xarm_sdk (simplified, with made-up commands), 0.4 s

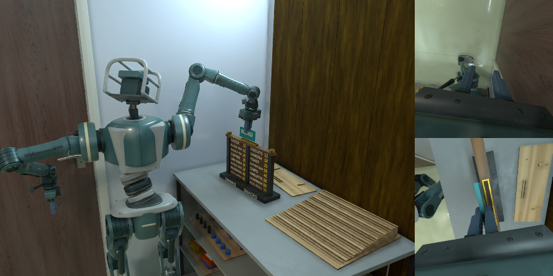R 63 -583 332, 15 8 -99, 24 -97 -4, 7. L 168 413 6, 1 0 -100, 100 -1 1, 36. Base. Camera -1613 217 918, 90 -31 -32, -33 -94 -1
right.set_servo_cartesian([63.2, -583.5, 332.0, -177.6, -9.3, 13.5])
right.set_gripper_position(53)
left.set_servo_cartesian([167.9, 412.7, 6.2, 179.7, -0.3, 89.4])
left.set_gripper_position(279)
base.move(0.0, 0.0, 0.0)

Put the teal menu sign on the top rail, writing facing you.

right.set_servo_cartesian([67.3, -602.7, 323.0, -171.4, -6.8, 12.6])
right.set_gripper_position(0)
left.set_servo_cartesian([168.2, 412.2, 6.5, 179.7, -0.3, 89.4])
